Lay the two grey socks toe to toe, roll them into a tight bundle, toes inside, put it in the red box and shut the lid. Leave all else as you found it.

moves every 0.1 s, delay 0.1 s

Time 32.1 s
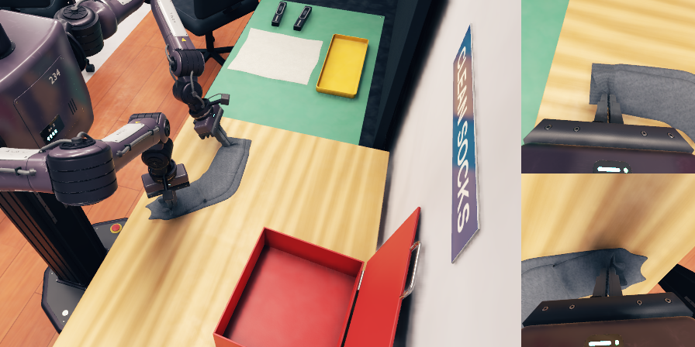C551 R441739414500600500407500462003e432630352 L477738471547588491481500402002e421648544

R488504494 L500496499500501500540
R489505494 L499494498500507499540
R491505495 L498492497501515497540
R494507497 L497489495502526495540
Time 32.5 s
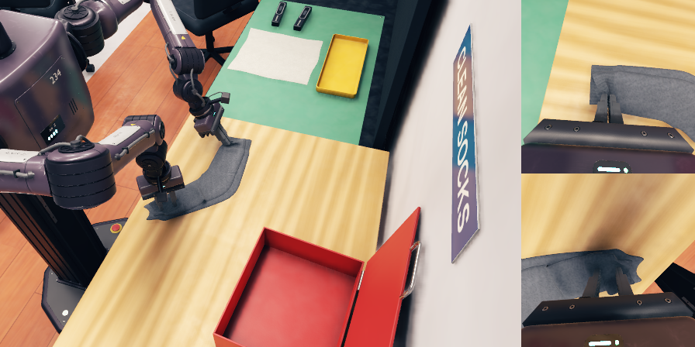C551 R438739413501600500407501462040e431630350 L477736471547588488474500404002e417647546

R496508497 L497486494503532494540
R496508497 L498490496502521496539
L499497498501508499500
hold
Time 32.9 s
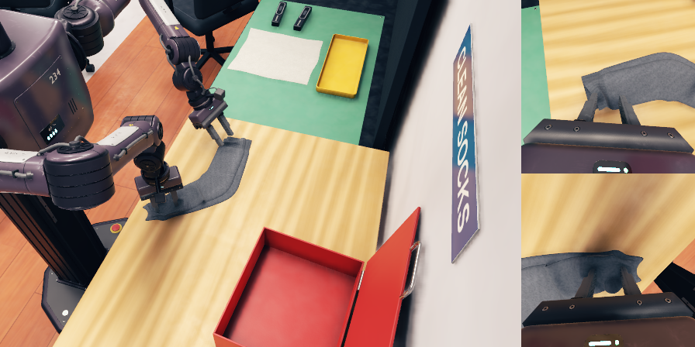C551 R438739412501600500407501462042e431630350 L476731469545585474443506418053e409646549

L500501499
hold
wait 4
L498501499
hold
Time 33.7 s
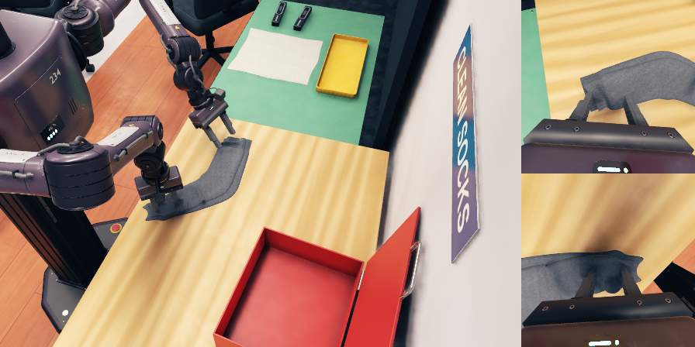C551 R438739412501600500407501462042e431630350 L476731469545586474442506419056e410646549

hold
L499501499
hold
R496509497499500501490 L498496497501510497500
R496510497499500501490 L497487495502528494500e479500505
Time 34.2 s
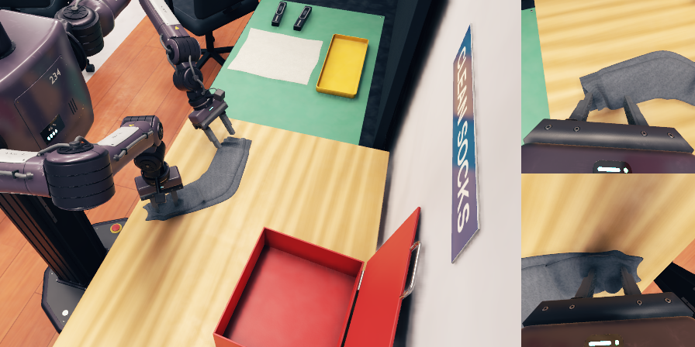C551 R438739412500600500407501462042e431630350 L476731469545585472438507422056e408646549

R496510497499500500490 L496481493503539489500e473500505
L496479493504542484500e475499503
R496510497500500501490 L497478492504541479500e474498503
R499510498500500501490 L498478493503539475500e475499501
